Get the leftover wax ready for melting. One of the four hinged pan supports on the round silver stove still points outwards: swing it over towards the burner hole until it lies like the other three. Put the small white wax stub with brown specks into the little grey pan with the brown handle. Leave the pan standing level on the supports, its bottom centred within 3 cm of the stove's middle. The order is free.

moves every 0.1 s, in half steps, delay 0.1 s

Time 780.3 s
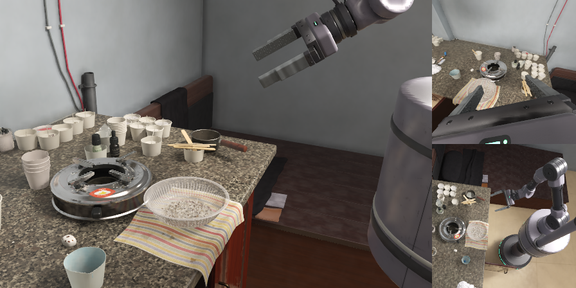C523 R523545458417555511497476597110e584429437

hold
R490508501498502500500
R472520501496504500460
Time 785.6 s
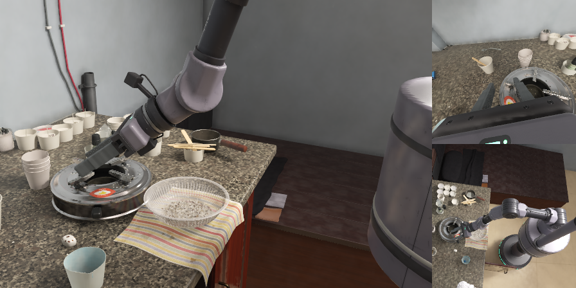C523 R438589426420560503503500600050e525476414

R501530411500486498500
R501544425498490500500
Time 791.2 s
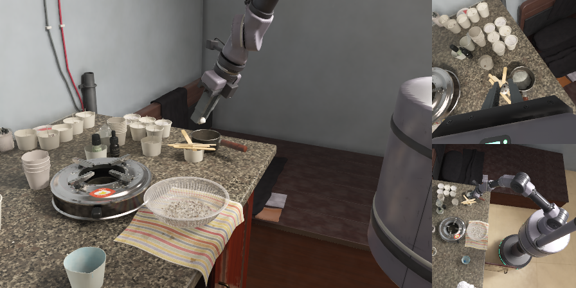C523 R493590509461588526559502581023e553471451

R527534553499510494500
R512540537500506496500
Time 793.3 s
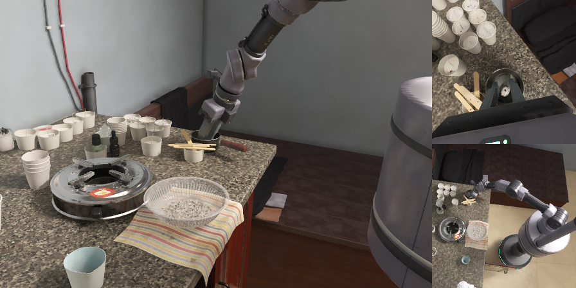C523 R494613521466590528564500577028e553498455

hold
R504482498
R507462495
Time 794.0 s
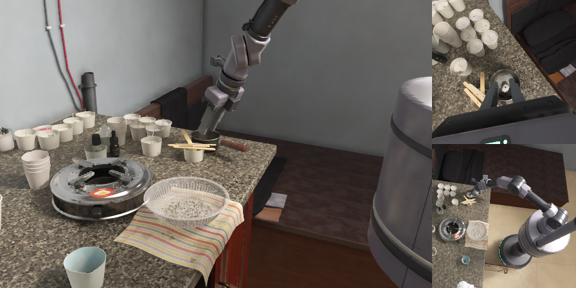C523 R497600519465589529564500577028e554481454

R515476488503500506500
R513488488503500506500
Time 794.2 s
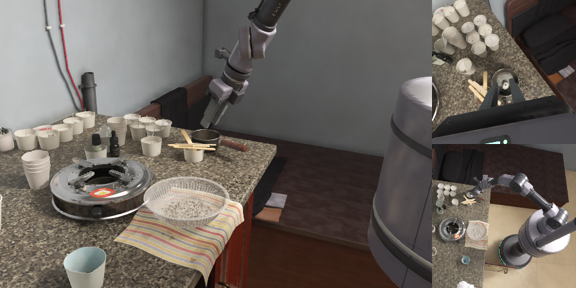C523 R498597518464588530563500577028e555478454

R513496490503500506500
R513498492502500504500
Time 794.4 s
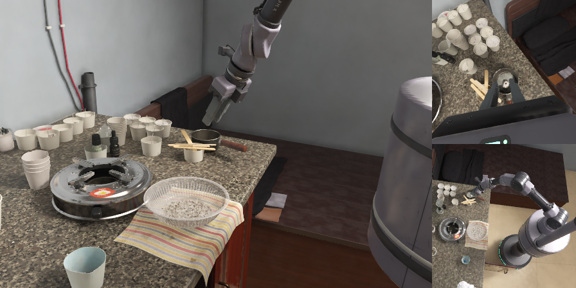C523 R500596516461587531564501577028e556474454

R511498493502500504500
R509500491502500504503
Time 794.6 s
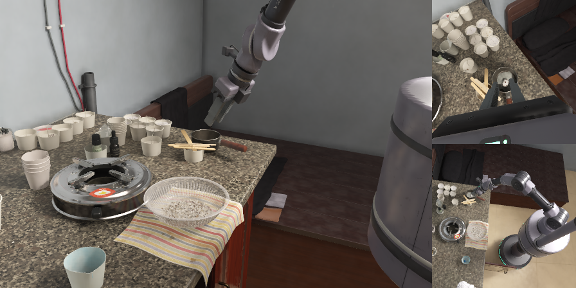C523 R501595516460586532564501577028e556474454

R509500491502500504500
R509500491503500506500
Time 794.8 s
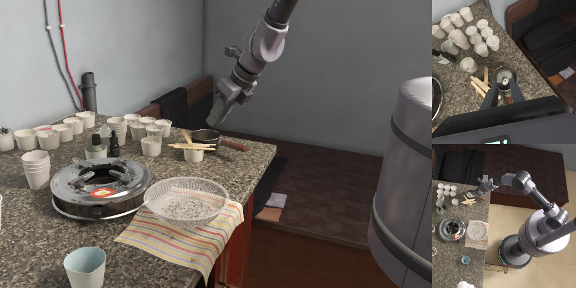C523 R502595515459585533564501577028e557472454

R511500489503500508500
R514500486505500507500
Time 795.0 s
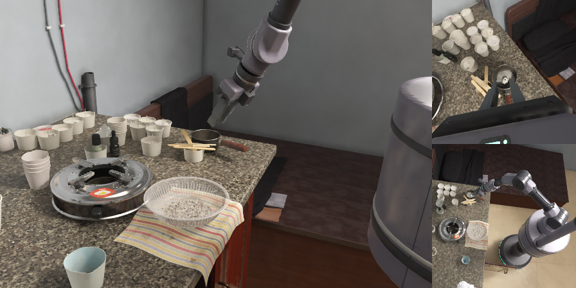C523 R503595514457584534564502577032e558471454

R522500483509500511500
R532500478512500517500
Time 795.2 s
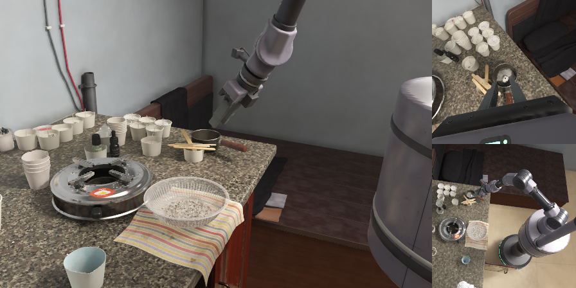C523 R504595512455582535564502577031e558471454

R543500471515500522500
R548502464517500524500
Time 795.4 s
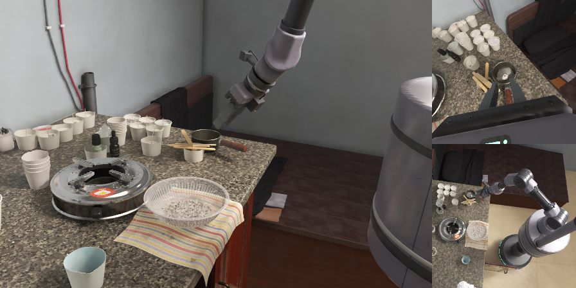C523 R508595510451578539564503577031e560470455

R537512473514500518500
R520522483507500511500
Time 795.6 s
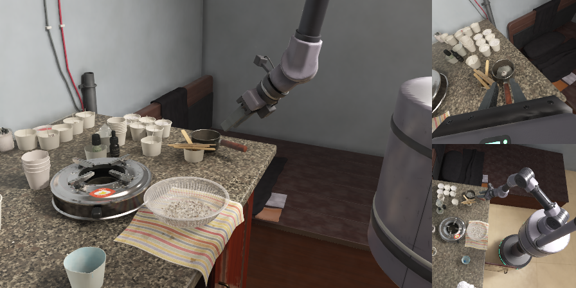C523 R514595505443569545564503577031e563472458

R507518491
hold
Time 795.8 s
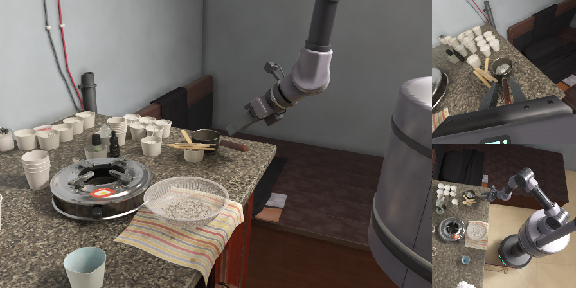C523 R516598504441567546564503577031e563474459

hold
hold
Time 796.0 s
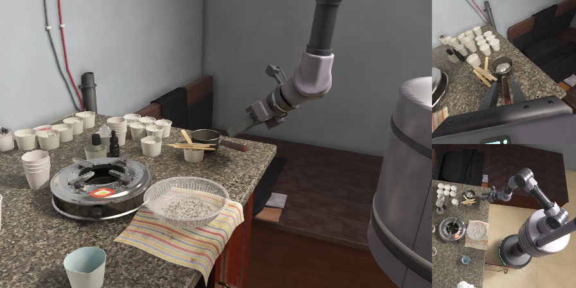C523 R516598504441567546564504577031e563474459

R494518503
R491534505500500502500
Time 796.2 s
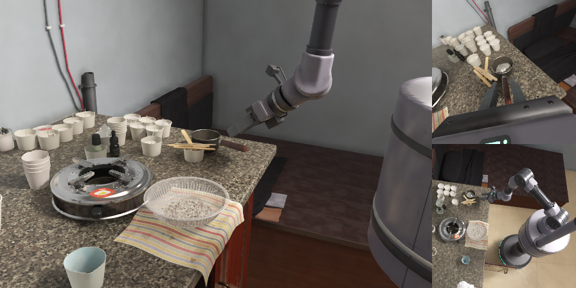C523 R515598504441567546564504577031e563476459

R485544508500502502500
R481546512
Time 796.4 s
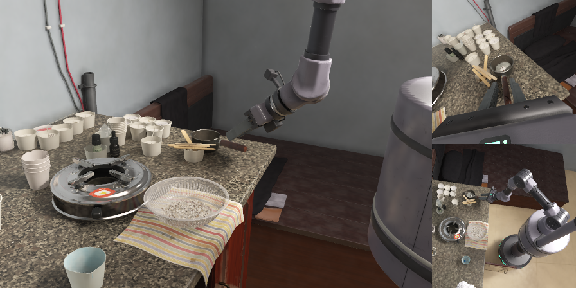C523 R514603505441566546564504577031e562481460

R478540517
R474534519
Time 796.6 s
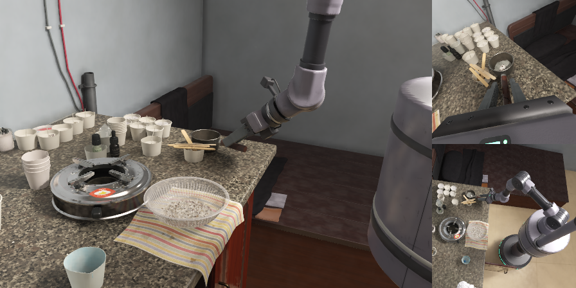C523 R512608506441566546564504576031e561486460

R478526517
R483516512
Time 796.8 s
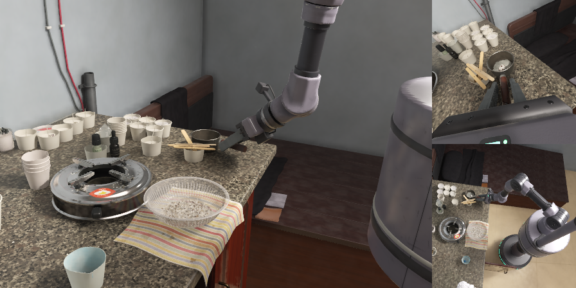C523 R509612508441566546564504576031e560490459

R493508505
R498502502
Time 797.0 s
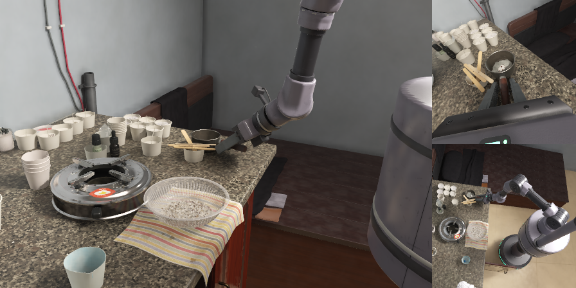C523 R508613509441566546564504576031e559491459

hold
R500500500500502500469
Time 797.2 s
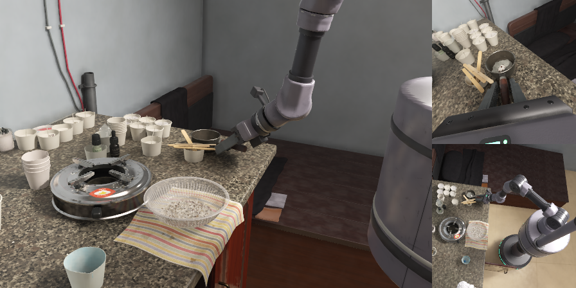C523 R507613510441566546564504576031e559491459

R500500500
hold
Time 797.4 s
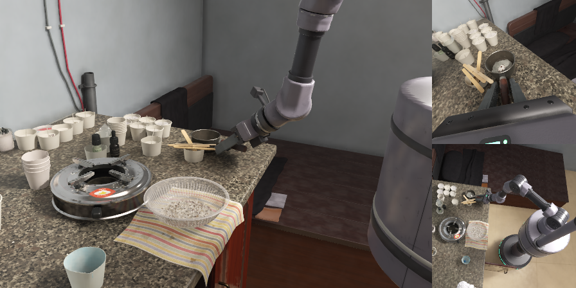C523 R507613510441566547565504576031e559491459

hold
hold
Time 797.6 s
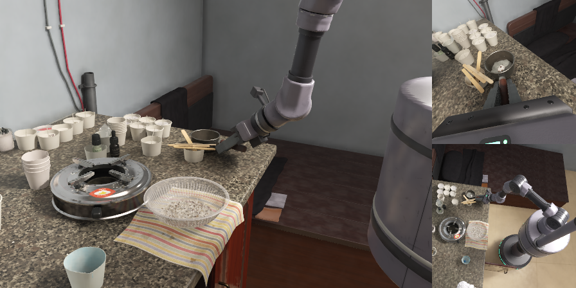C523 R507613510441566547565504576019e559491459

hold
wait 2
R498480500
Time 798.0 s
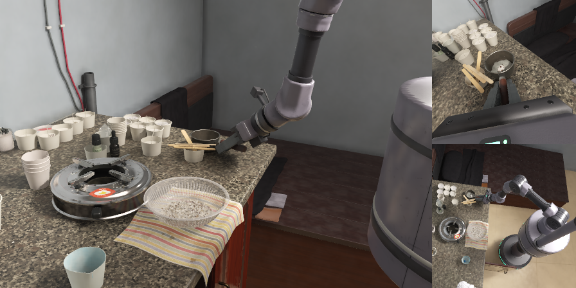C523 R507613510441566547565504576018e559491459

R498458500
R500436500
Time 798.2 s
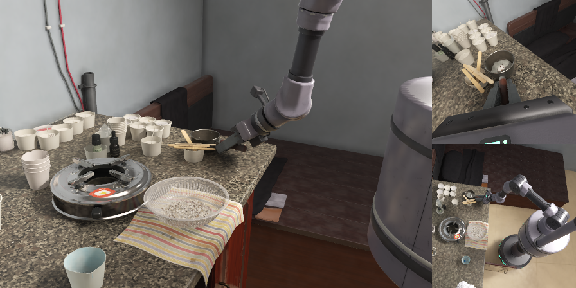C523 R507610510441566547565504576018e559487459

R500422500500498500500
R500416500
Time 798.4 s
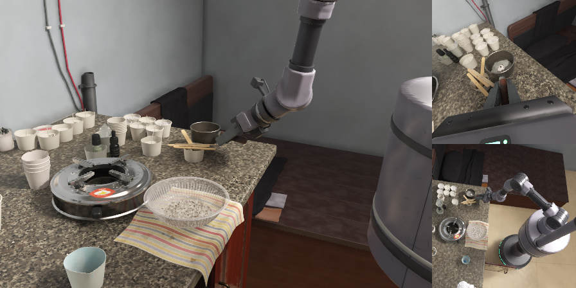C523 R507603510441566547565504576018e560479458

R496414497
R486418486500496500500
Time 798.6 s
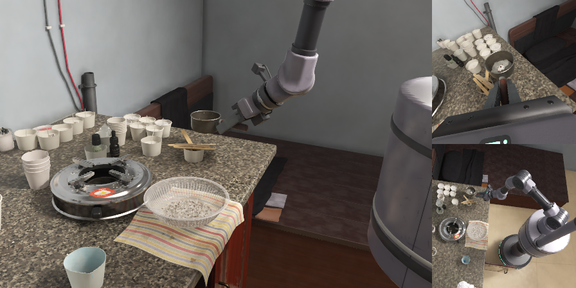C523 R507594509441566546565504576018e561470456

R474424471500494500500
R458442451500490500500
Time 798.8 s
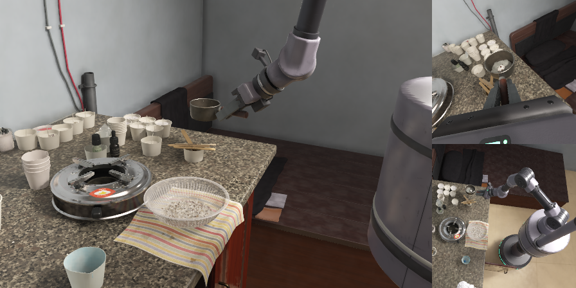C523 R506585507441567545563504577018e560463452

R446460432500486502500
R436478421500484502500
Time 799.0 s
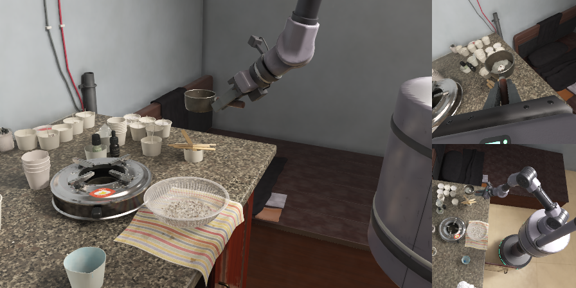C523 R501579501439567543560504580018e558458448

R432490418500482502500
R431496416500482500500
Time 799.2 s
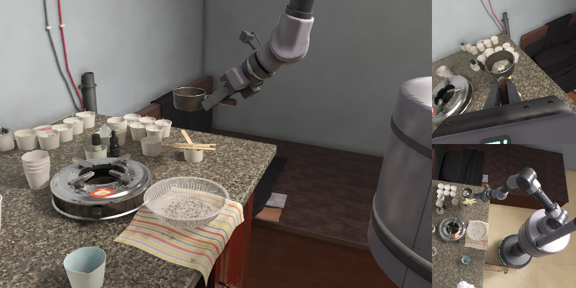C523 R495578495437566541557504582018e556457446

R433496415500482500500
R433496415500482502500
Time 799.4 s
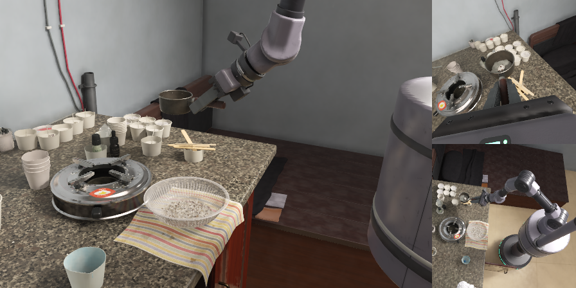C523 R486577483435567536550503586018e549456439

R433496415500482502500
R435496415500482502500
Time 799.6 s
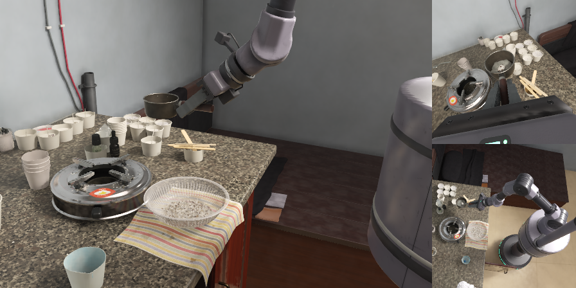C523 R481577477433566532546503589018e547456437

R435496415498482502500
R433496413498482500500
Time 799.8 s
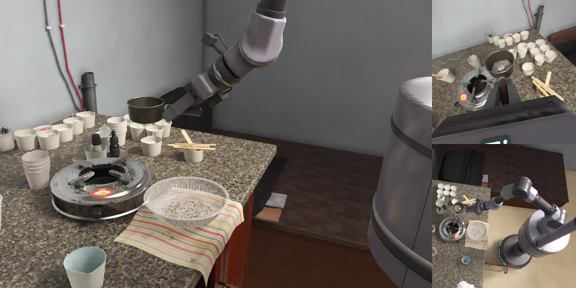C523 R472576465430566527539503592018e541456429

R436496417500484500500
R443500426500486502500
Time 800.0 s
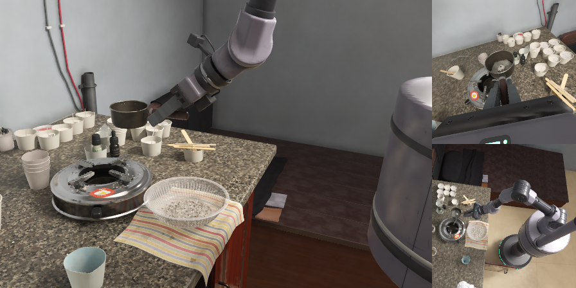C523 R464576456429567522533503594018e538457424

R452506437500486502500
R469518459
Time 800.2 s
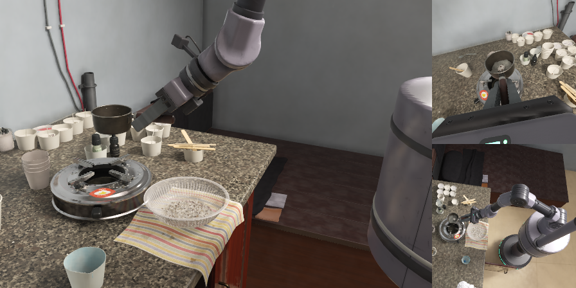C523 R460576450428567520529503596018e536457422

R485526480498496502500
R495518495
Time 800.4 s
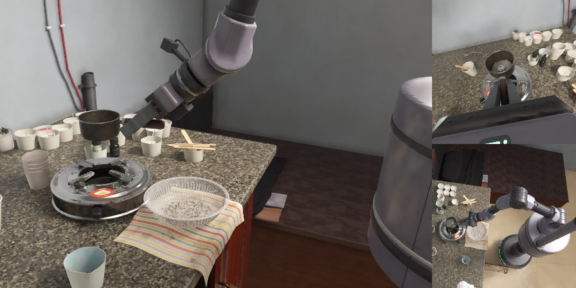C523 R456578445427567517526503597018e534459420

R500506500500498500500
hold
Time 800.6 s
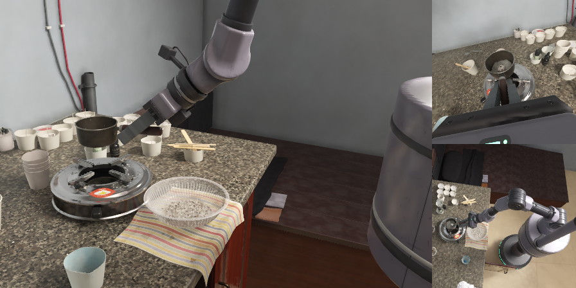C523 R455581444427566516525504597018e533462420

hold
R500514500
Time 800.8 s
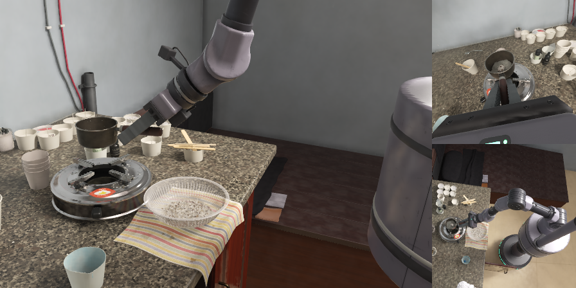C523 R455580444427566516524504597018e533462420

R500530500
R498542500500500502500
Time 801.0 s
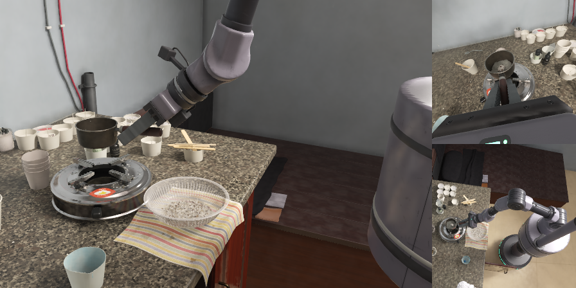C523 R455583444427566516524504597018e532465420

R500548502
R502542502
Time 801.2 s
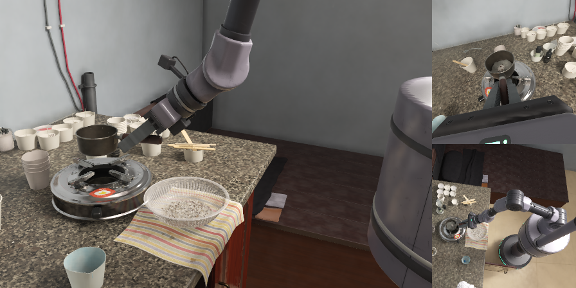C523 R455588444427566516524504597018e530469421

R502530500
R500520500500502502500
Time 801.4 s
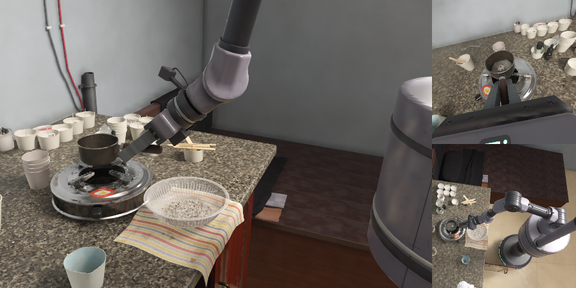C523 R455592444427566516524504597018e530473422

R500514500500502502532
R502510498
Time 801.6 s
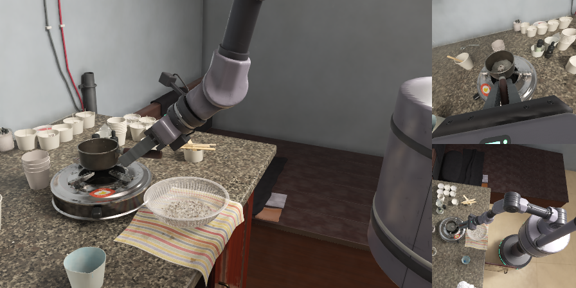C523 R455594444426566516525504597018e529474422

hold
R500500500
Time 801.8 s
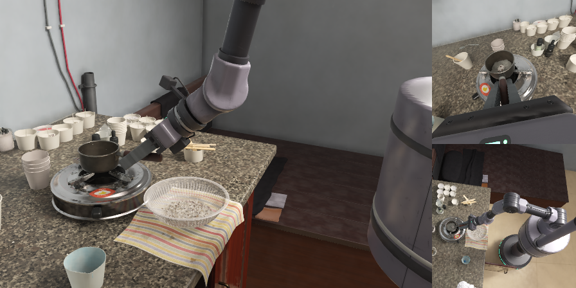C523 R455595444426566516525504597037e529475422

hold
hold
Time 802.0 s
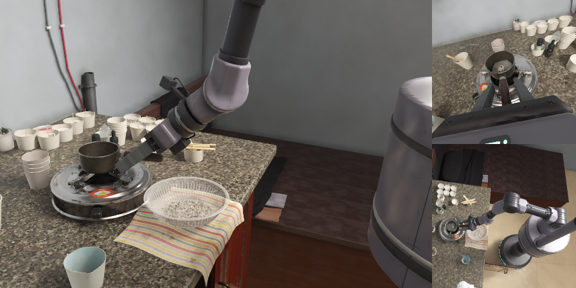C523 R455595444426566516525504597050e529475422

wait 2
R508486499
R516472498
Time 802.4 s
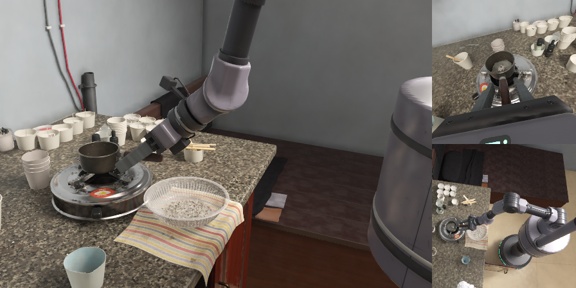C523 R455595444426566516525504597050e529474422

R524458495
R530446494500498500540
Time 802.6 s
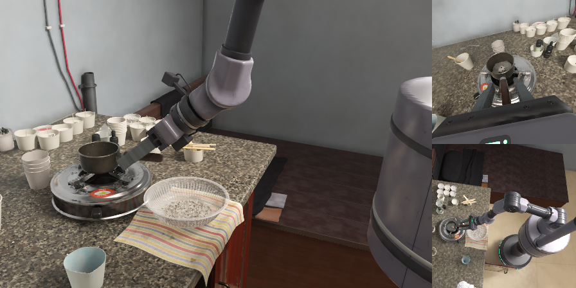C523 R457592444426565517525504597050e530472422

R532438494500498498540
R532434494500500498540
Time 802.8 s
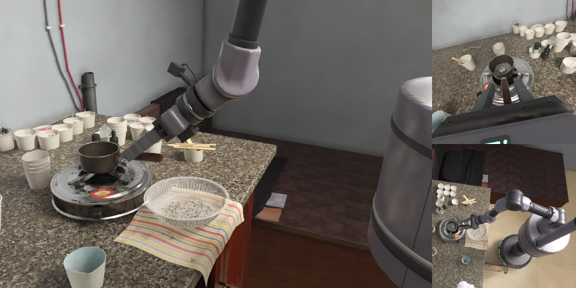C523 R461584443426565516525504597052e534462421

R530434494500500500540
R528436495500500500526
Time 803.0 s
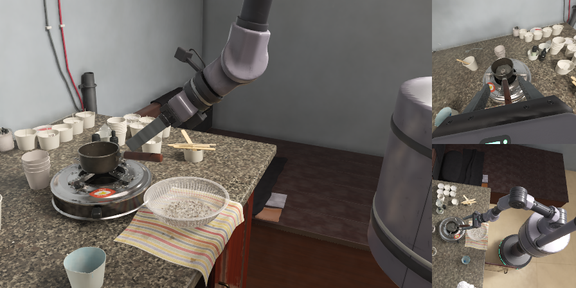C523 R464577442426566516525504597090e537454420

R520450498
R514466498
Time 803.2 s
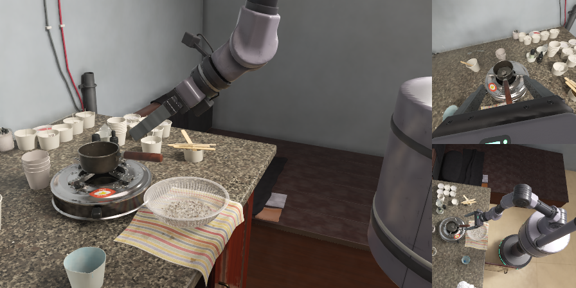C523 R467572442426566517525503597109e539451419

R506484499
hold
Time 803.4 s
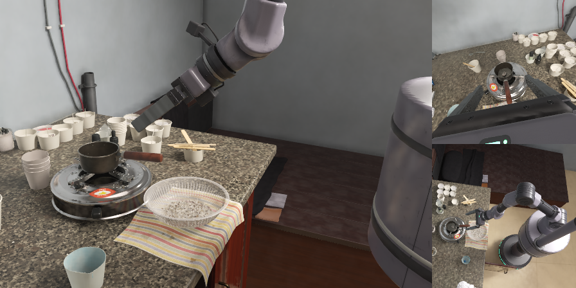C523 R468568442426566517525504597110e541447419

hold
R500500500
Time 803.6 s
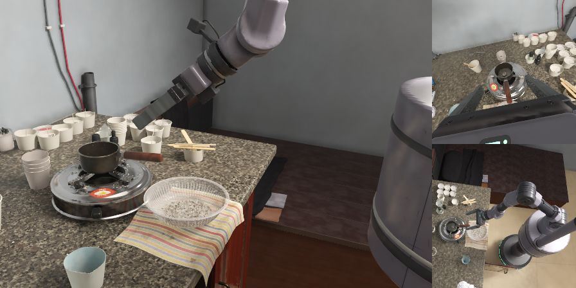C523 R468567442426566516525504597110e541447419

hold
hold
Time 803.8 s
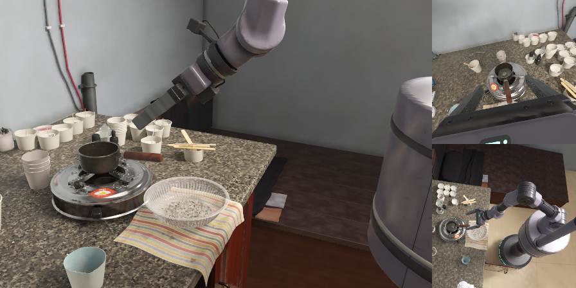C523 R469567442426566516525504597110e542447419

hold
hold
